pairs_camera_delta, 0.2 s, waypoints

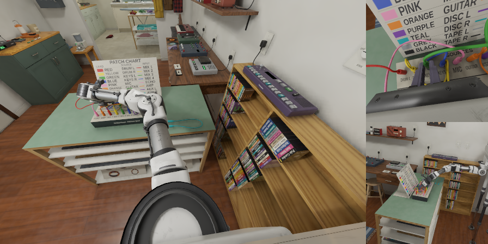R -464 -133 786, -8 3 100, 99 -10 9, 13. Base. Camera 1357, 0 -66 -75

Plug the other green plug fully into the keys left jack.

position x=-1 y=+9 z=+10 rotation rx=-0.7 ry=-0.2 rz=+0.0 grip=-13 | base forward=+0 left=+0 turn_left=+0.0
